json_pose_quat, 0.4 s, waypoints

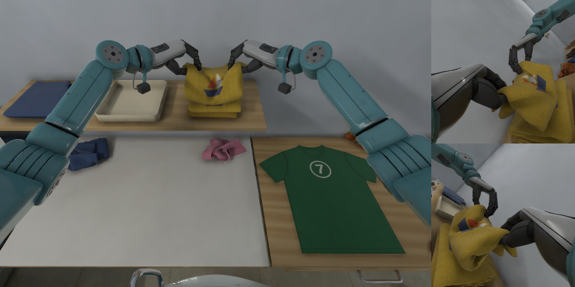R 643 -57 478, 37 53 -76, 44 63 64, 1, tips 13 42 125, 20 58 125, 4 59 126. L 643 64 478, 37 -52 -77, -44 63 -64, 3, tips 15 -41 122, 21 -59 125, 4 -58 125. Base. Head 0 50. Camera 95 0 786, 65 0 -76, 0 -100 0
{"right": {"position": [0.643, -0.057, 0.478], "rotation": [0.105, 0.283, 0.896, 0.327], "gripper": 0.001, "thumb": [0.013, 0.042, 0.125], "index": [0.020, 0.058, 0.125], "middle": [0.004, 0.059, 0.126]}, "left": {"position": [0.643, 0.064, 0.478], "rotation": [0.106, -0.284, 0.896, -0.324], "gripper": 0.003, "thumb": [0.015, -0.041, 0.122], "index": [0.021, -0.059, 0.125], "middle": [0.004, -0.058, 0.125]}, "base": [0.000, 0.000, 0.000], "head": [-0.001, 0.867]}

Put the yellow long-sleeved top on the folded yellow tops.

{"right": {"position": [0.659, -0.060, 0.457], "rotation": [0.107, 0.289, 0.894, 0.326], "gripper": 0.000, "thumb": [0.017, 0.066, 0.115], "index": [0.020, 0.045, 0.120], "middle": [0.005, 0.050, 0.122]}, "left": {"position": [0.659, 0.067, 0.457], "rotation": [0.108, -0.293, 0.892, -0.326], "gripper": 0.000, "thumb": [0.017, -0.055, 0.116], "index": [0.020, -0.047, 0.121], "middle": [0.004, -0.052, 0.122]}, "head": [-0.001, 0.864]}
